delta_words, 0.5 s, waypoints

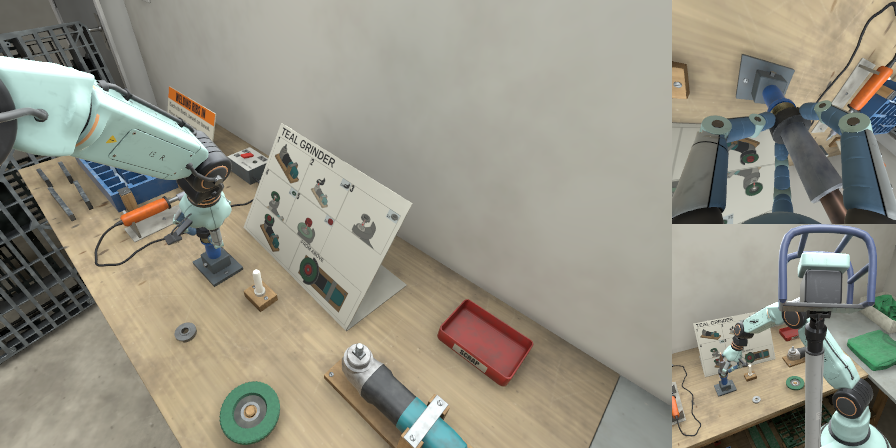R -272 534 587, -24 91 35, -51 -42 75, 38, tips 0 -19 142, 29 12 145, -29 13 145. Base. Camera 664, 1 66 75, 100 -1 0

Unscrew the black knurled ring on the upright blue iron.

R right 6 up 3 away 8 tipaway 1 ccw 52 tipright 1 close 15t500512494i461488478m540486476 B500500500
